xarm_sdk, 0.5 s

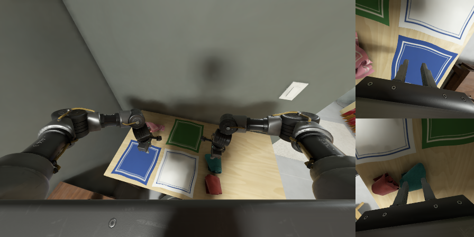R 405 -217 908, -2 1 -100, 98 -21 -3, 33. L 444 190 901, -2 1 -100, -98 22 2, 33. Base. Head 0 52. Camera 125 0 1631, 61 0 -79, 0 -100 0
right.set_servo_cartesian([404.7, -216.6, 907.6, -178.6, -0.1, 77.7])
right.set_gripper_position(257)
left.set_servo_cartesian([444.3, 189.6, 901.2, 178.7, 0.1, -102.6])
left.set_gripper_position(254)
base.move(0.0, 0.0, 0.0)
head.move(0.0, 52.1)

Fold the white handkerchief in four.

right.set_servo_cartesian([428.2, -165.2, 868.2, -178.0, 0.1, 75.8])
right.set_gripper_position(234)
left.set_servo_cartesian([488.2, 110.3, 861.0, 177.9, -0.1, -103.9])
base.move(0.2, 0.0, 0.0)
